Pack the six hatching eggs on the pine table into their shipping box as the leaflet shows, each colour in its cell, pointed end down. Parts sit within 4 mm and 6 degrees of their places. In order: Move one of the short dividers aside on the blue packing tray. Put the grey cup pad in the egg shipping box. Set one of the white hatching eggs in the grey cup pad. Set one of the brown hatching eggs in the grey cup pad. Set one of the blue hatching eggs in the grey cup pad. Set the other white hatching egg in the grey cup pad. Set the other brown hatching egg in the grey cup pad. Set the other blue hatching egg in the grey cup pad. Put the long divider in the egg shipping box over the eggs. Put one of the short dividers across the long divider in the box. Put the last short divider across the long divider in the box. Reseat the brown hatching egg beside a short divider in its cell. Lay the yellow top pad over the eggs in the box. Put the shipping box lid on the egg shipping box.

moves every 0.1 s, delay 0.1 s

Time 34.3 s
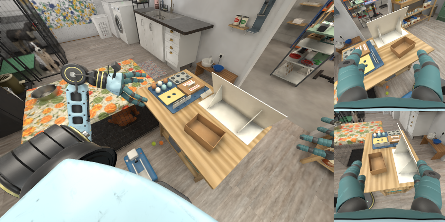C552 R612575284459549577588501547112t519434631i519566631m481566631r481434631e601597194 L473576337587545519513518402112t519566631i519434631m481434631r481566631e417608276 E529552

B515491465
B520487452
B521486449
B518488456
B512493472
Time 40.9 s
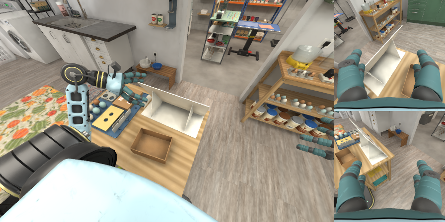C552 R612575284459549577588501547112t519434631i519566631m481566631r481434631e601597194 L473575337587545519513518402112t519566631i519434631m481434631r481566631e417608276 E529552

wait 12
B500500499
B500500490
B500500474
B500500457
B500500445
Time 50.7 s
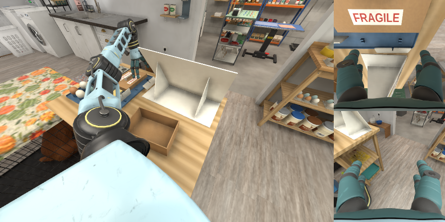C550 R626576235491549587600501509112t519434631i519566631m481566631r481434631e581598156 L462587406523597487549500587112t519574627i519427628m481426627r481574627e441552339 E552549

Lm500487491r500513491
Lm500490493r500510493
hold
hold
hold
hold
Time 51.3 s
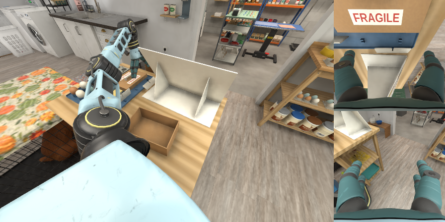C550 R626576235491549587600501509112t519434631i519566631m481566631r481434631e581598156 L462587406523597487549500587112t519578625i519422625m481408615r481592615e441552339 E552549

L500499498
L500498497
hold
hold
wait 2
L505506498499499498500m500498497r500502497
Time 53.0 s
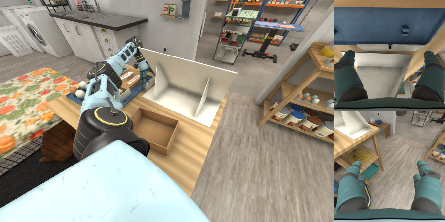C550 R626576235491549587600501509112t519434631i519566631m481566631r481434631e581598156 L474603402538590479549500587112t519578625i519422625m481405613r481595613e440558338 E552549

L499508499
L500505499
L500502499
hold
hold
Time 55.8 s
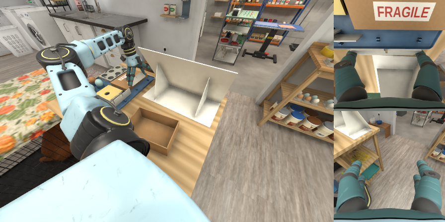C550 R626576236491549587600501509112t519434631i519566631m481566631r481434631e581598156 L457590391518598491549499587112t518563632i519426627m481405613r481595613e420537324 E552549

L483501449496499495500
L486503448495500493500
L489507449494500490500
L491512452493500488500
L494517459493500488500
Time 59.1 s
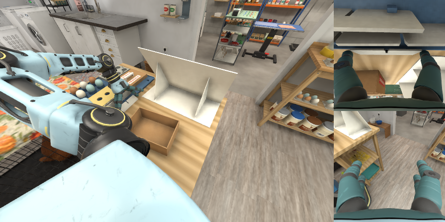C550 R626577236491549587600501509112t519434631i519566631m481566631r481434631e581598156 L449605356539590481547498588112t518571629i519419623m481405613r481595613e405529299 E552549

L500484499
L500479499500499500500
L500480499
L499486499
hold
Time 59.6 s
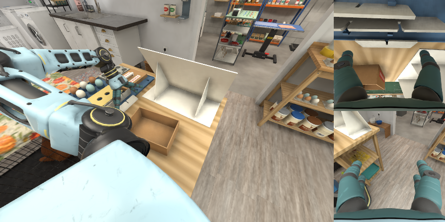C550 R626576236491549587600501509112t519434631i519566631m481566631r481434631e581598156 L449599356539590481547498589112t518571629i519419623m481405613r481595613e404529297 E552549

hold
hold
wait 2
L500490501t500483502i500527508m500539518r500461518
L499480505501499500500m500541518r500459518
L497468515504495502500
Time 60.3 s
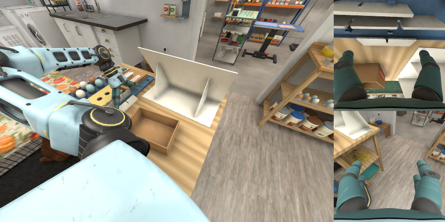C550 R626576236491549587600501509112t519434631i519566631m481566631r481434631e581598156 L449597356539590481546498589112t518567631i519424626m481412618r481588618e404528296 E552549

L495461525507491504500t500489500i500515501m500519503r500481503
L494458537510487505500t500489500i500512500m500514501r500486501
L493460544512485505500t500489500i500512500m500513501r500487501
L493464549514483504500t500489500i500512500m500512500r500488500
L492468552514483504500t500489500i500512500m500511500r500489500
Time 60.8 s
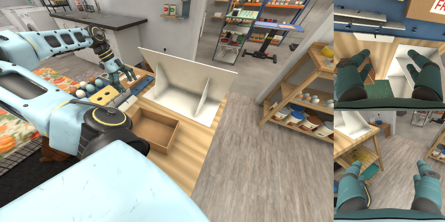C550 R626576236491549587600501509112t519434631i519566631m481566631r481434631e581598156 L447579371535594499532489594072t518543631i519455631m481454631r481546631e407524299 E552549

L492471555515483503500t500489500i500512500m500511500r500489500
L492474557515483502500t500489500i500512500m500512500r500488500
L493476558516483501500t500495500i500506500m500511500r500489500
L493478559516483501500t500496500i500505500m500505500r500495500
L493480559516483500500t500498499
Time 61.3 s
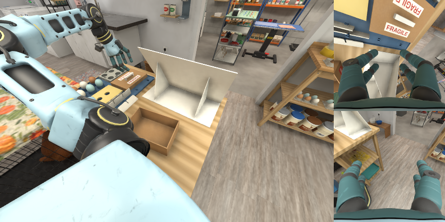C550 R626576236491549587600501509112t519434631i519566631m481566631r481434631e581598156 L444568393529593524511472595043t518529632i519469631m481469631r481531631e411522306 E552549

L493482560517483499500t500492498i500510498m500508498r500492498e514507526
L493484561517483498500t500499500i500501500m500501500r500499500e515511527
L494486561518484498500i500501500m500501500r500499500
L495488559517485497500i500498501
L496489555516486497500i500499500
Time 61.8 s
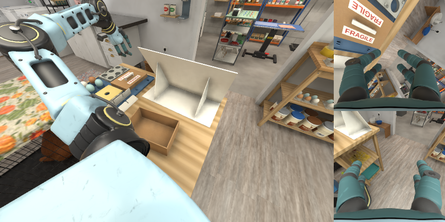C550 R626576236491549587600501509112t519434631i519566631m481566631r481434631e581598156 L441560423521582553485449585036t518526631i519474631m481473631r481527631e420527320 E552549

L497492547514488497500
L497495538512490497500
L497497527509493498500
L497497518507495498500
L498498510
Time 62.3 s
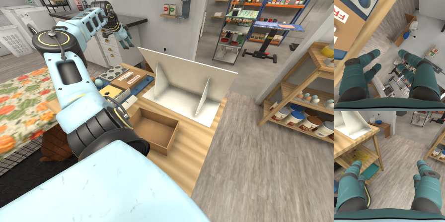C550 R626576236491549587600501509112t519434631i519566631m481566631r481434631e581598156 L440557440515572568472438573037t518526631i519473631m481473631r481527631e426531328 E552549

hold
hold
L500499499
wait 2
L502498499501500499500
L509496501502501496500
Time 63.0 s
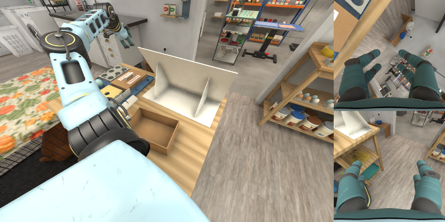C550 R626576236491549587600501509112t519434631i519566631m481566631r481434631e581598156 L439557443514569571469435570037t518526631i519473631m481473631r481527631e428532329 E552549

L518493504503501490500
L529489506505502484500e504500503
L538483509507501478500e505499503
L545476510509501472500e504500503
L549470511509500465500e505502504
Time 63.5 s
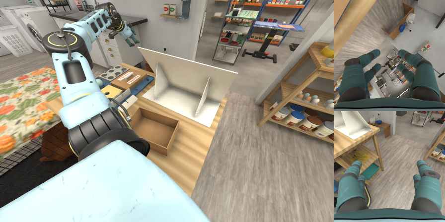C550 R626576236491549587600501509112t519434631i519566631m481566631r481434631e581598156 L451552446529560575457438566037t518526631i519473631m481473631r481527631e429532330 E552549

L550464512509499459500e506505504
L547459511508497452500e505506505
L540455510506495446500e503510504
L528453508502493440500e501512505
L512455508498492435500e499517503
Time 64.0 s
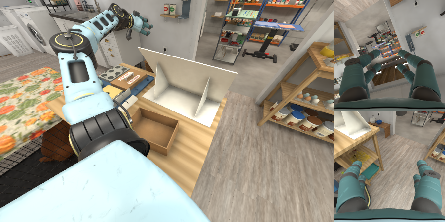C550 R626576236491549587600501509112t519434631i519566631m481566631r481434631e581598156 L472535452554522581423473558037t518526631i519473631m481473631r481527631e431534332 E552549

L496460508494490432500e497520503
L481470509489489430500e496521503
L470483510483488429500
L464500511477489429500
L464517509472490430500
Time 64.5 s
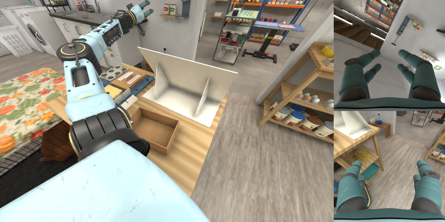C550 R626576235491549587600501509112t519434631i519566631m481566631r481434631e581598156 L467521457540484590434563541037t518526631i519473631m481473631r481527631e430542333 E552549

Re500500500 L469532506468492432500e494524499
L479543501465496435500e494526499
L487553496461500436500e494526498
L479564490457499437500e492525495
L456570485456493442500e489523492
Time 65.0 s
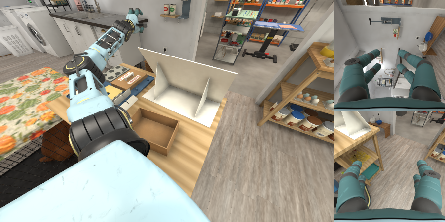C550 R626577236491549587600501509112t519434631i519566631m481566631r481434631e581598156 L456539460523504597523597490037t518526631i519473631m481473631r481527631e427553332 E552549

L433570480458487453500e488520490
L420566474462484462500e487517487
L420561468466483469500e487513488
L426553463470483473500e487511487
L436544462474485476500e489508488
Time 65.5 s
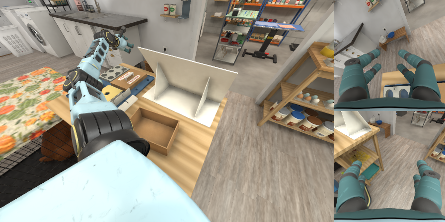C550 R626576235491549587600501509112t519434631i519566631m481566631r481434631e581598156 L427570449522546586579544457037t518527631i519473631m481473631r481527631e422561326 E552549

L446535463479486479500e489507489
L457527467483489483500e491504490
L468520472487491487500e491502492
L478513480491494492500
L487506488494496496500
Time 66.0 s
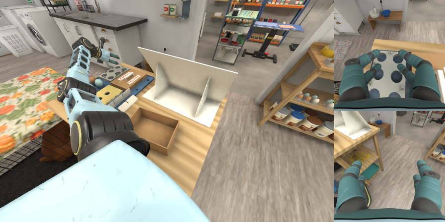C550 R626576236491549587600501509112t519434631i519566631m481566631r481434631e581598156 L407584435524562575593507464037t518527631i519473631m481473631r481527631e418563322 E552549

L494502494
hold
hold
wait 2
L500498499
hold
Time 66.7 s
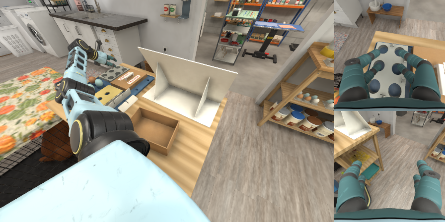C550 R626576236491549587600501509112t519434631i519566631m481566631r481434631e581598156 L404586433523565573594504467037t518527631i519473631m481473631r481527631e417563322 E552549

L500497499
hold
L500498499
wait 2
L501507504499501502500
L500516508498501504500
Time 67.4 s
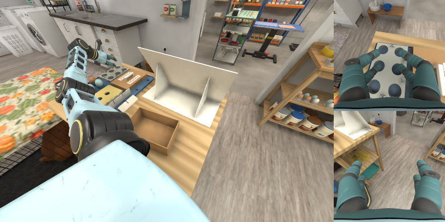C550 R626576236491549587600501509112t519434631i519566631m481566631r481434631e581598156 L404586433523565573594504467037t518527631i519473631m481473631r481527631e417563322 E552549

L499526508497502506500
L499530505497502506500
L499527502
L499522499
L499516498
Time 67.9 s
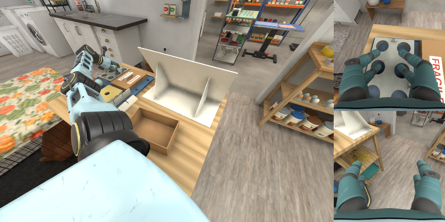C550 R626576236491549587600501509112t519434631i519566631m481566631r481434631e581598156 L404597436520569570593509464037t518527631i519473631m481473631r481527631e422560327 E552549

L500512498
hold
L500502499
hold
hold
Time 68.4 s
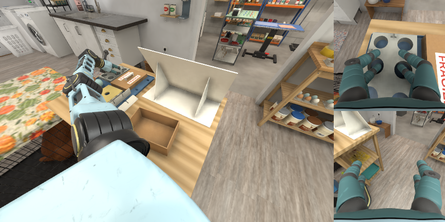C550 R626576236491549587600501509112t519434631i519566631m481566631r481434631e581598156 L404601436520569569593509464037t518527631i519473631m481473631r481527631e423561327 E552549

hold
Lm500506500r500494500
hold
Lm500506500r500494500
Lr500494500
hold
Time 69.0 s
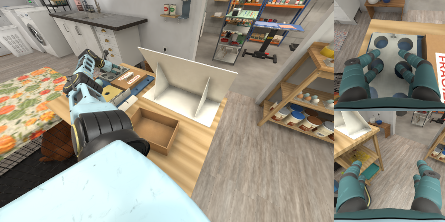C550 R626576236491549587600501509112t519434631i519566631m481566631r481434631e581598156 L404601436520569569593509464037t518527631i519473631m481478631r481522631e423561327 E552549

Lr500495500
Lm500502500r500494500
Lm500503500r500493499
Lm500505499r500492498
Lm500507498
Lm500509498
Lm500509497r500495498
hold
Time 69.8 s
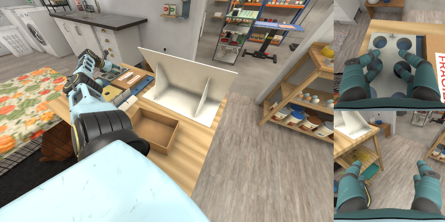C550 R626576236491549587600501509112t519434631i519566631m481566631r481434631e581598156 L404601436520569569593509464037t518527631i519473631m481479632r481517632e423561327 E552549

hold
R500497499 L500496498
R500492499e500492500 L500491498e498492499
R500486498e499486500 L500485499e499485499
R500480498e499479500 L500478499e500478500
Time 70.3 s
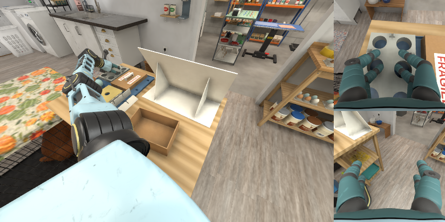C550 R626576236491549587600501509112t519434631i519566631m481566631r481434631e581598156 L404601436520569569593509464037t518527631i519473631m481480631r481518632e422562327 E552549

R500475498e500476500 L500473498e499476500
R500469499e503472500 L500467498e499473499
R500469499e503472500 L500468498e499473499
R499471498e502473500 L500470499e499474500
R499475498e500476500 L500474499e500476500
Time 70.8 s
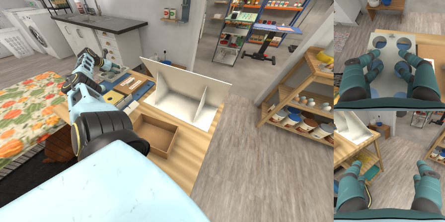C550 R626574236491549587600501509112t519434631i519566631m481566631r481434631e582597156 L404599436520569569593509464037t518527631i519473631m481480631r481518632e422561327 E552549

R500477498e499477500 L500476498e500477500
R500477499e499476500 L500476498e500476500
R500475499e500475500 L500474498e500475500
R500475499e500475500 L500474498e500475500
R500474498e500475500 L500473498e500475500
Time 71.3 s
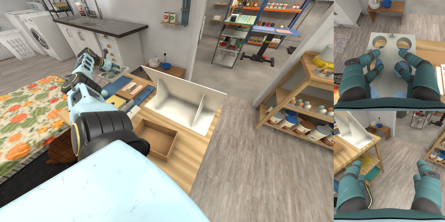C550 R626575236491549587600501509112t519434631i519566631m481566631r481434631e582598156 L404600436520569569593509464037t518527631i519473631m481480631r481518632e422562327 E552549

R500474498e500474500 L500473499e500474500
R500475498e499475500 L500474499e500474500
R500475498e499475500 L500474498e500474500
R500474499e500474500 L499473498e500474500
R499474499e500475500 L499473498e500475500
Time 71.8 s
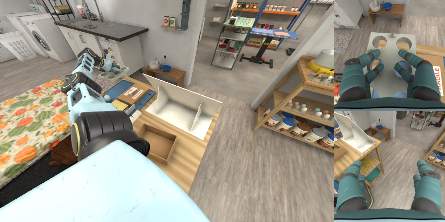C550 R626575235491549587600501509112t519434631i519566631m481566631r481434631e582597156 L404600436520569569593509464037t518527631i519473631m481480631r481518632e422561327 E552549

R499475498e500475500 L500473498e500475500
R500475498e500475500 L500473498e500475500
R500475498e500475500 L500474498e500475500
R500476498e500475500 L500474499e500475500
R500478498e499477500 L500477499e501476501
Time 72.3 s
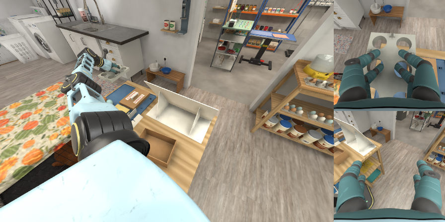C550 R626575235491549587600501509112t519434631i519566631m481566631r481434631e582598156 L404600436520569569593509464037t518527631i519473631m481480631r481518632e422562327 E552549

R500483499e496479500 L500481498e501478501
R500489499 L500488498e501485500
hold
hold
hold
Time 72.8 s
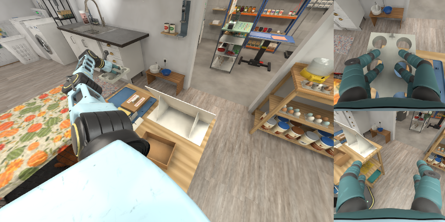C550 R626577236491549587600501509112t519434631i519566631m481566631r481434631e581598156 L404602436520569569593509464037t518527631i519473631m481480631r481518632e422561327 E552549

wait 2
L502501489499503501500
L504504477497506502500
L506507461495510504500
L508508448494513505500
L510509439493516506500
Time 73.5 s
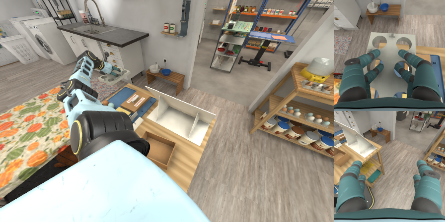C550 R626576235491549587600501509112t519434631i519566631m481566631r481434631e581598155 L406604430523572566590510458037t518527631i519473631m481480631r481518632e417566320 E552549

L513510435493518506500e481529454
L516512435493519505500
L519513436493519504500e493528460
L520513436493520504500e496524461
L522513436493520503500e497520462
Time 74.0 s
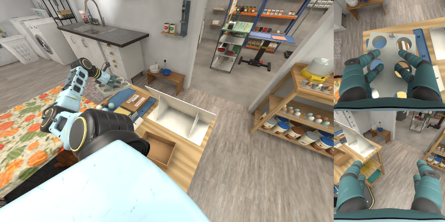C550 R626576236491549587600501509112t519434631i519566631m481566631r481434631e581598156 L413609401531580550574513434037t518527631i519473631m481480631r481518632e408581297 E552549

L523513437493521502500e500520464
L525514437493521501500e504521466
L527514438494521500500
L528514439494521499500
L529513439494522498500
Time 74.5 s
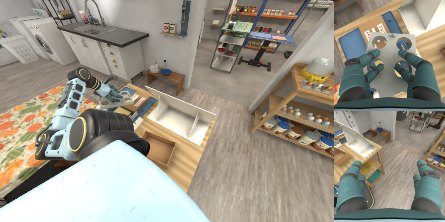C550 R626576236491549587600501509112t519434631i519566631m481566631r481434631e581598156 L423616373540585533551509414037t518527631i519473631m481481631r481518632e409589280 E552549

L530513440495522498500
L532513441495522497500
L534513442496521496500
L535512443496521495500
L537512443496521494500
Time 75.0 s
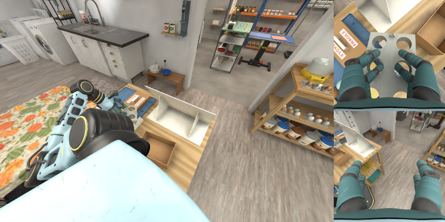C550 R626576236491549587600501509112t519434631i519566631m481566631r481434631e581598156 L435621350548586515525503403037t518527631i519473631m481481631r481518632e411592267 E552549

L538512445497521493500
L540512445497521493500
L542511447498521492500
L543511449498520491500
L543510453498519491500
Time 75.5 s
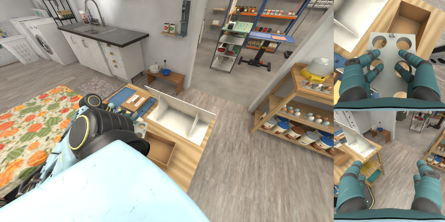C550 R626576236491549587600501509112t519434631i519566631m481566631r481434631e581598156 L454627323558581494492499400037t518527631i519473631m481481631r481518632e418593250 E552549

L542509457498517491500
L538508464499514492500
L533506472499510494500
L524504480
L516502487
